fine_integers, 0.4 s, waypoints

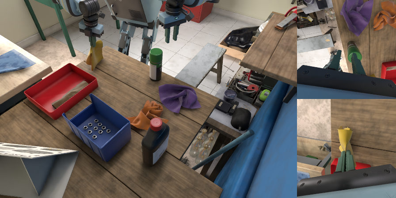R 518 29 143, 0 -16 -99, -11 98 -16, 2. L 483 450 255, 0 0 -100, 79 -61 0, 30. Base. Camera 1253 669 750, -60 -26 -75, -39 92 -1
51781,2855,14273,1676,-31197,2532,205,48281,45012,25473,28201,13813,20,2985,0,0,0

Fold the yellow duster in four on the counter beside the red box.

52461,2274,15673,4990,-31487,3114,0,48301,44929,25379,28203,13810,22,2985,6,47,-9
